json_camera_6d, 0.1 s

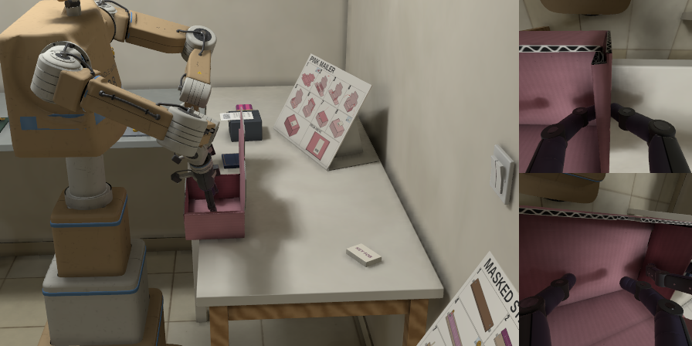R -129 72 2053, 14 62 77, -13 -76 64, 54, tips 0 -45 149, 0 25 147. L -129 45 2172, 31 87 38, -9 -37 92, 3, tips 0 11 144, 0 -9 144. Base. Camera 960, -1 -91 -41
{"right": {"position": [-0.129, 0.072, 2.053], "rotation": [-0.981, 0.191, 0.024, -0.133, -0.761, 0.635], "gripper": 0.054, "thumb": [0.000, -0.045, 0.149], "index": [0.000, 0.025, 0.147]}, "left": {"position": [-0.129, 0.045, 2.172], "rotation": [-0.948, 0.318, 0.033, -0.093, -0.373, 0.923], "gripper": 0.003, "thumb": [0.000, 0.011, 0.144], "index": [0.000, -0.009, 0.144]}, "base": [0.000, 0.000, 0.000]}

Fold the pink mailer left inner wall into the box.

{"right": {"position": [-0.095, 0.030, 2.019], "rotation": [-0.977, 0.210, 0.044, -0.135, -0.761, 0.634], "gripper": 0.041, "thumb": [0.000, -0.030, 0.147], "index": [0.000, 0.025, 0.146]}, "left": {"position": [-0.091, 0.044, 2.175], "rotation": [-0.949, 0.313, 0.040, -0.084, -0.372, 0.924], "gripper": 0.000, "thumb": [0.000, -0.007, 0.134], "index": [0.000, 0.014, 0.131]}, "base": [0.000, 0.000, 0.000]}
